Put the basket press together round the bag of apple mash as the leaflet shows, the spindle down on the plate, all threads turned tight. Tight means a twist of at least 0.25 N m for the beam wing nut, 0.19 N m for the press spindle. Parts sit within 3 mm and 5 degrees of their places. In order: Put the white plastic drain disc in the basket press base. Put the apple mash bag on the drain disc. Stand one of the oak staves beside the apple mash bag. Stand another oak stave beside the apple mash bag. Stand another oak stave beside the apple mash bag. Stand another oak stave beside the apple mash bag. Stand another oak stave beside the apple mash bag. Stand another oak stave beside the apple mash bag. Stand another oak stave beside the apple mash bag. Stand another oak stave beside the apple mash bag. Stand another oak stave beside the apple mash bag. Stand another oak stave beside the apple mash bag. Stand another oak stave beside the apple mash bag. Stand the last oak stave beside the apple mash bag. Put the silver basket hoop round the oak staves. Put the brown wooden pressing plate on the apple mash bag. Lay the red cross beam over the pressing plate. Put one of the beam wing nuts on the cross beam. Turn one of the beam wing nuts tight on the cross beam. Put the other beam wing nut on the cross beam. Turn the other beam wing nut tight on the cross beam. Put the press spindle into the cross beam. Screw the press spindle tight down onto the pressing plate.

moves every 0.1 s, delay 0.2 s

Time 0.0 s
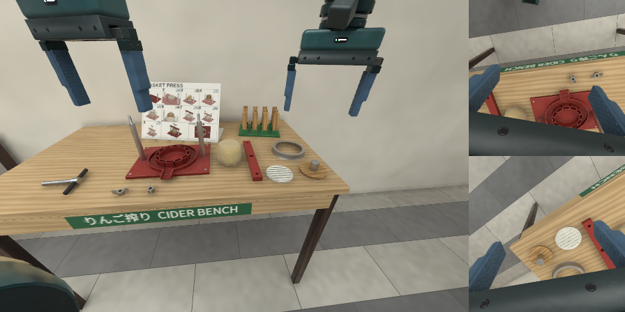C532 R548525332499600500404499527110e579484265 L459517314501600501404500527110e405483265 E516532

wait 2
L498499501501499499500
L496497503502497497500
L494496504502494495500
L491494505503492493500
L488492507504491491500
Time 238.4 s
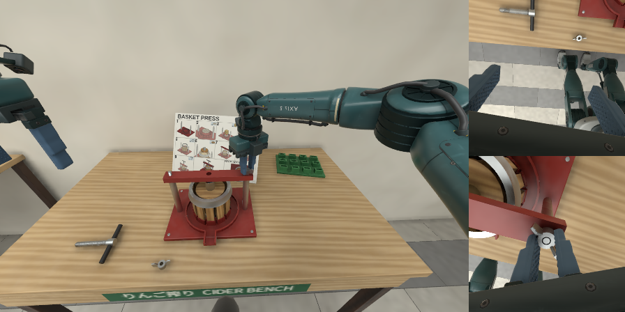C534 R517587358499600499590501544020e572521309 L421542307500600500599500489110e378519254 E498534

R501499501500519499500
R501499501500519499500
R501499501500519500500
R501499501500518500500
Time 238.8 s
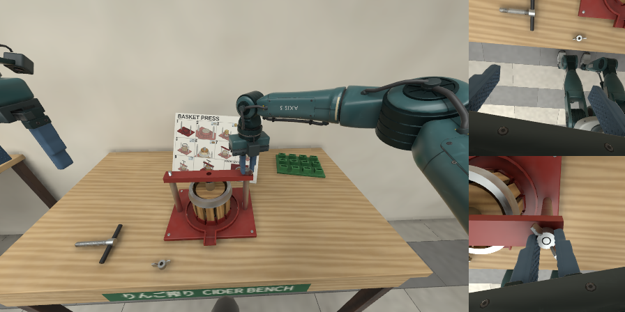C534 R516587357499600499599501517020e572520308 L421542307500600500599500489110e378519254 E498534

R501499501500519499500
R501499501500519499500
R502499501500518500500
R502499501500515500500
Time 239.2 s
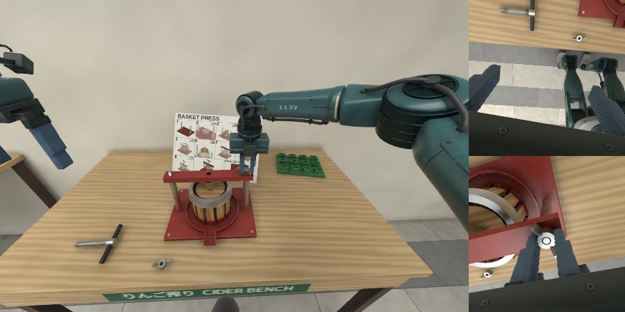C534 R516587357499600499600501490020e571519308 L421542307500600500599500489110e378519254 E498534

R500500500500495500500
hold
hold
hold
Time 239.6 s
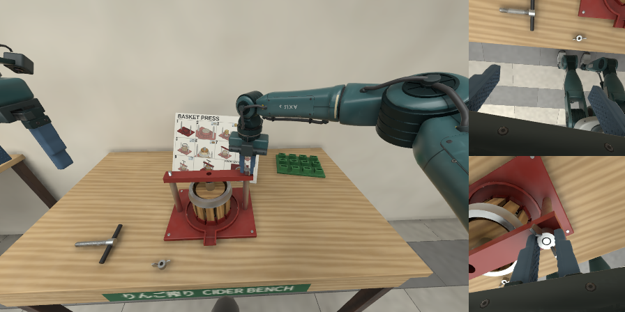C534 R516587358499600499599501488020e571519308 L421542307500600500599500489110e378519254 E498534

hold
R500500499500502500500
R500500499500505500500
R500500499500507500500
R500500500500508500500
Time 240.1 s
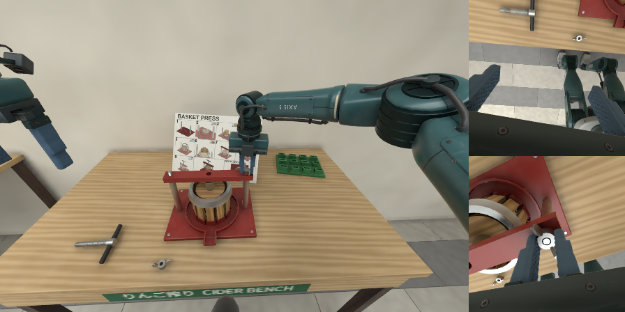C534 R516587357499600499599501485020e571519308 L421542307500600500599500489110e378519254 E498534

R500500500500508500500
R500500500500508500500
R500500500500506500500
hold
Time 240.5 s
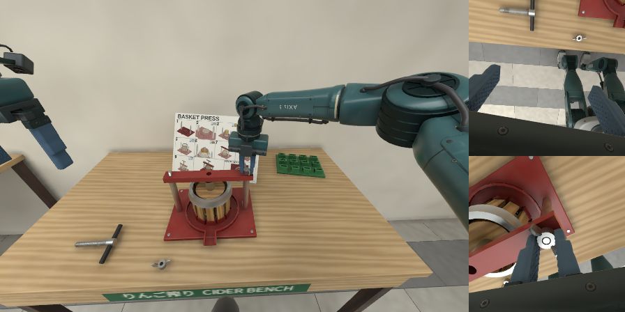C534 R516587357499600499597501475020e571519308 L421542307500600500599500489110e378519254 E498534

hold
R501500500500502500500
R501500500500504500500
R501500500500505500500
R501500501500505500500
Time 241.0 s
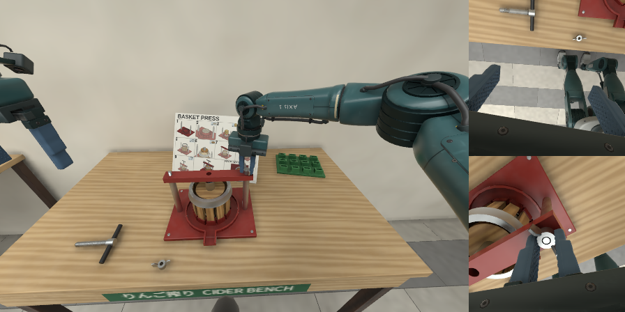C534 R516587357499600499596501472020e571519308 L421542307500600500599500489110e378519254 E498534

R501500501500505499500
R501500501500505499500
hold
R501500500500502500500
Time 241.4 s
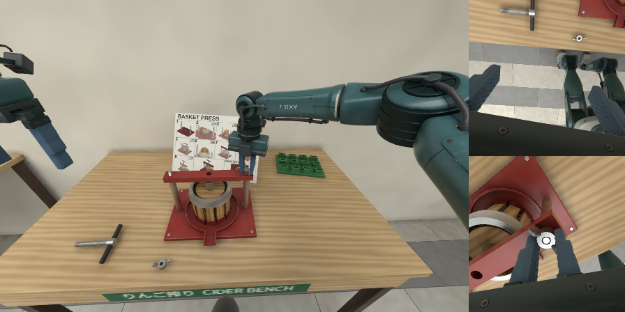C534 R516587357499600499594500467021e571519308 L421542307500600500599500489110e378519254 E498534

hold
hold
R501500500500503500500
R501500500500504500500
R501500500500504500500
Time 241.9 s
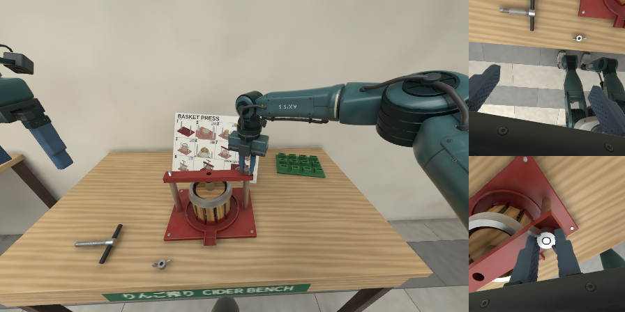C534 R516587357499600499594500466021e571518308 L421542307500600500599500489110e378519254 E498534

R501500500500504500500
R501500500500504500500
R501500500500505499500
hold
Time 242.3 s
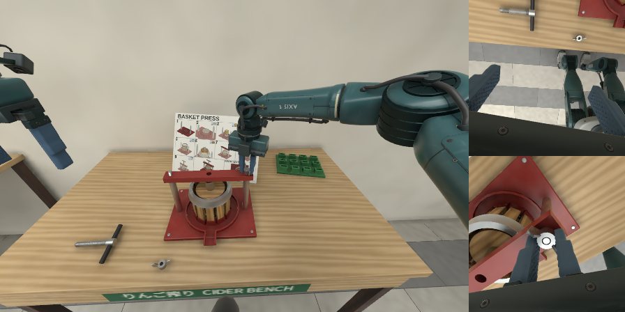C534 R516587357499600499592501462021e571518308 L421542307500600500599500489110e378519254 E498534

hold
R501500500499501500513 L505511500500496500460
R501498500 L510524500500491500460
R500489500 L515537500500485500460
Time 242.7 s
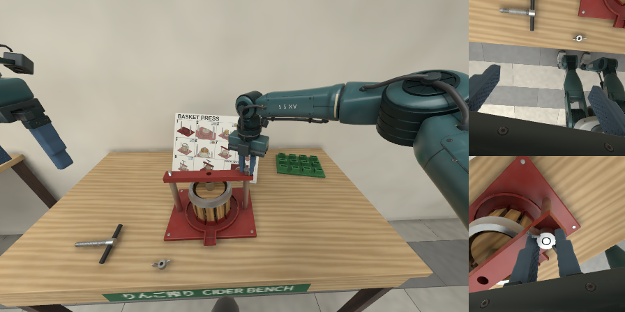C534 R516587357499600499591500460021e571518308 L422543307500600500600500491107e378520254 E498534

R501478499 L518545500500479500460
R509472493 L519549500500475500460
R519473487 L520550500500472501464
R531481480 L520549500500470501500e502506509
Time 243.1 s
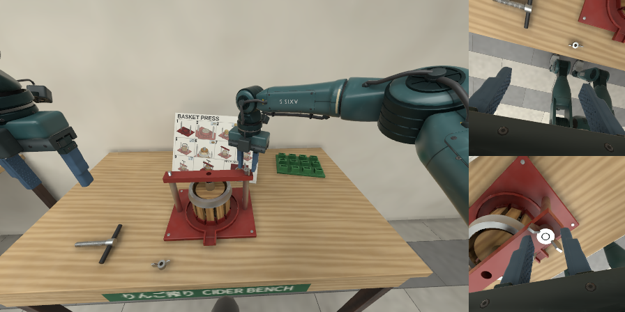C534 R518579356499600499591500459034e573515306 L429562307500600500598500519071e377525255 E498534

R540490475500500500500 L520549500500469500500e503504510
R544496472 L520548501500468500500
R545500471500500499500e546492475 L520549500500468500500
R546503471 L519549500500469500500
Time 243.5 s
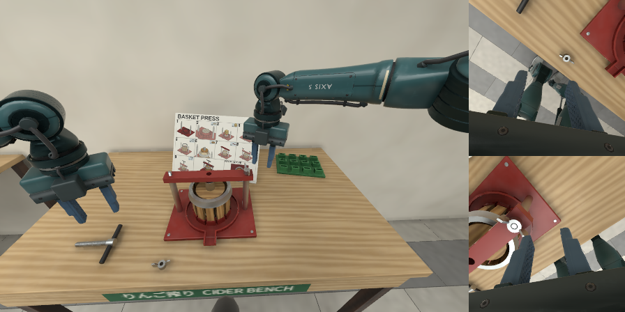C534 R534573346499600500591501459034e591509299 L438583307500600500579501561044e378527260 E498534

R545503471 L519549500500469500500
R545504471 L520550501501470500500
R546504472 L519550501501473500500
R546504471 L517548500500477500500
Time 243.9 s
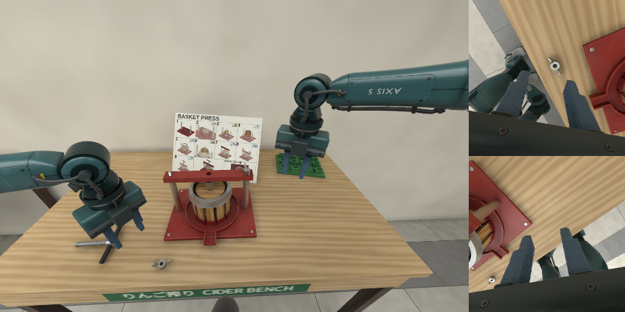C534 R550574335500600500591500459034e610509287 L445602307500600499549501587044e383533270 E498534

R545503471500500499500 L514545500500481500500e516516522
R544504472 L509536500501488500500
R542504473e531528462 L504524500501495500500
R534503478 L501512500500498500500
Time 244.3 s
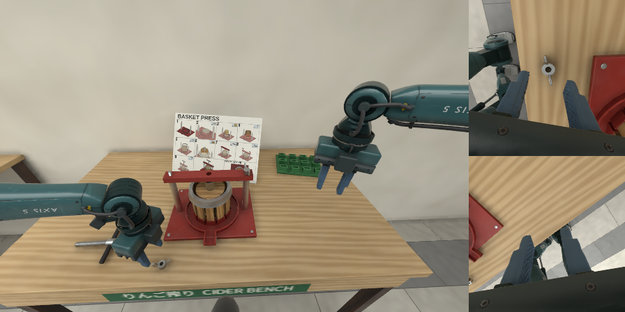C534 R570576323500600500591500459034e627516270 L452623307500600499519501598044e389540279 E498534

R525502485
R513501492
hold
hold
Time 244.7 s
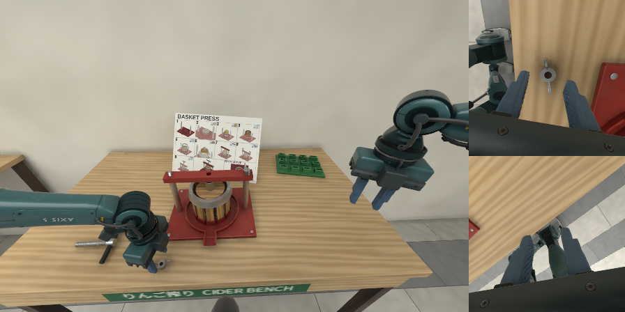C534 R583577314500600500591500459034e634525260 L453627307500600500517500599044e389542280 E498534

hold
L500504501500503500500
L501508501500505500500
L501512501
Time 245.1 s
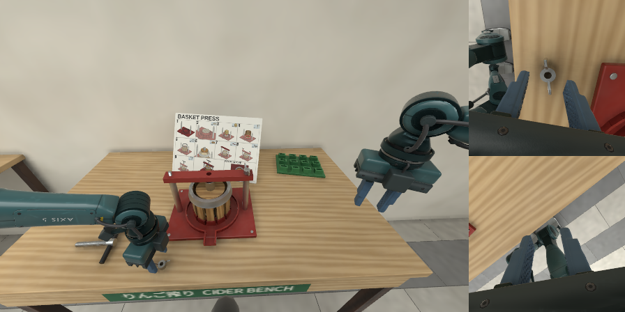C534 R583577314500600500591500459034e634525260 L453627307500600500517500599044e389542280 E498534

L500515501
L500516500
L500513500
L500507500
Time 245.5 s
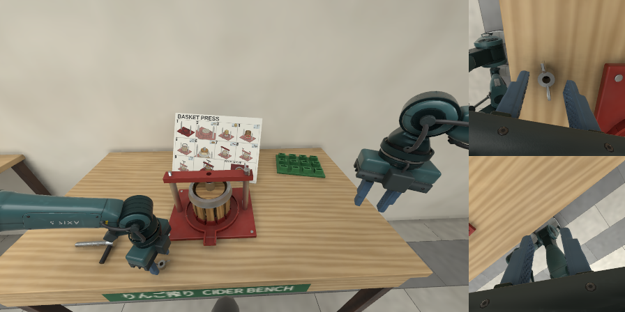C534 R583577314500600500591500459034e634525260 L453633307500600500521500598044e391545281 E498534

hold
L500500500
L500500500501500500464
hold
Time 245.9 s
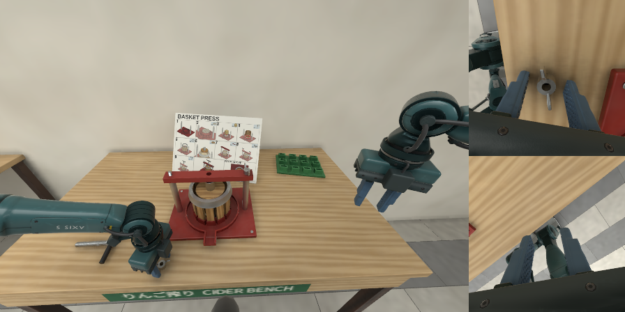C534 R583577314500600500591500459034e634525260 L453636307500600500521500598044e391546281 E498534

hold
hold
hold
hold
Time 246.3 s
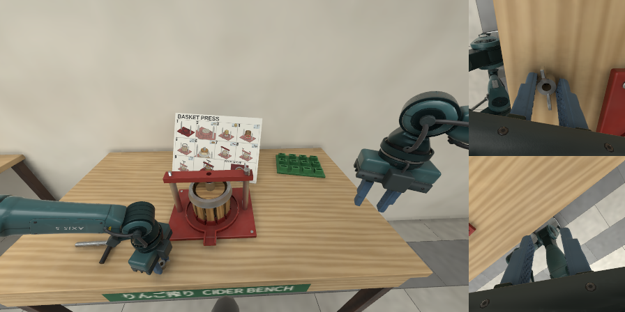C534 R583577314500600500591500459034e634525260 L453636307500600501521499598020e391546281 E498534

L500498500
L500487500
L500474501500501500500
Re500501500 L500462505499502500500e496480496
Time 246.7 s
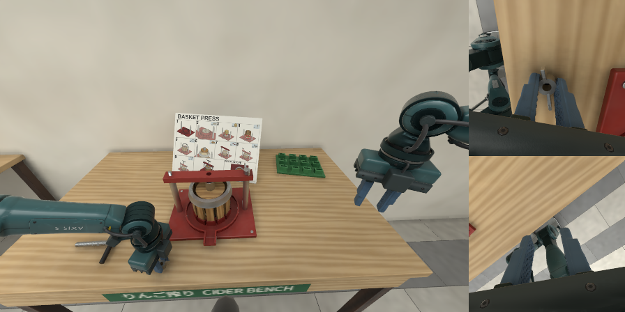C534 R583577314500600500591500459034e634525260 L453632307500600501521499598020e390545281 E498534

L500455509499504500500e497477496
L501453515500507500500e500477498
L501454521500509500500
L501457527500511500500
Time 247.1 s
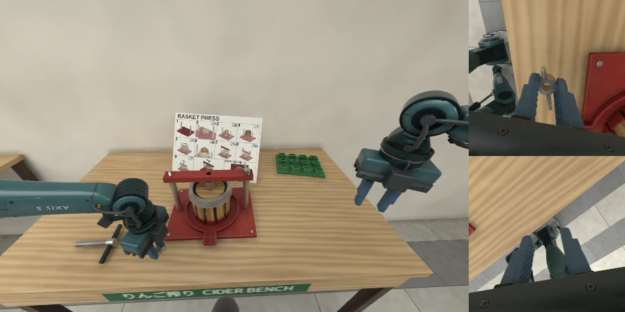C534 R583577314500600500591499459034e634525260 L453615311500600501527499596020e389535279 E498534

L501460531500513500500
L500464534500516500500
L501467536500517500500
L501470537500517500500
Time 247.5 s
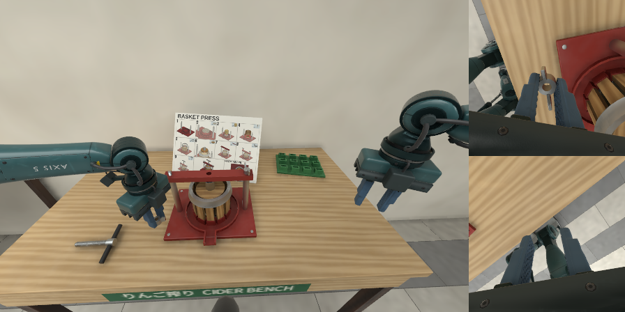C534 R583577314500600500591500459034e634525260 L453597324500600500545500589020e392529281 E498534

L500471538501518500500
L500472539501518500500e521487515
L501473540501516500500e523489516
L501477537501513500500
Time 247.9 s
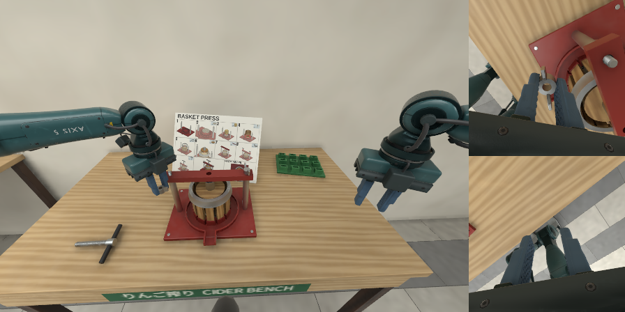C534 R583577314500600500591499459034e634525260 L453585341500600500567500574020e400524287 E498534

L500485531501510500500
L500498520501506500500
L500509509
L500509503
